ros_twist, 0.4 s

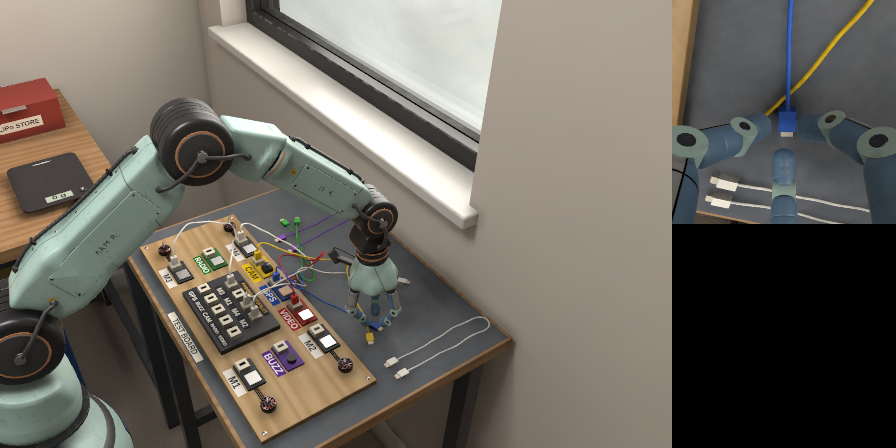R 473 -299 34, 0 -8 -100, 87 -49 4, 21, tips 0 -19 147, 15 9 146, -16 9 147. Base. Camera -279 -744 934, 64 46 -61, 58 -81 0

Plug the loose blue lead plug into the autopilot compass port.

twist: {linear: {x: 0.003, y: 0.014, z: -0.027}, angular: {x: 0.00, y: 0.00, z: -0.02}}
gripper: {position: 0.021}
thumb: {thumb_x: 0.000, thumb_y: 0.000, thumb_z: 0.000}
index: {index_x: 0.000, index_y: 0.000, index_z: 0.000}
middle: {middle_x: 0.000, middle_y: 0.000, middle_z: 0.000}
cmd_vel: {linear: {x: 0.000, y: 0.000}, angular: {z: 0.000}}
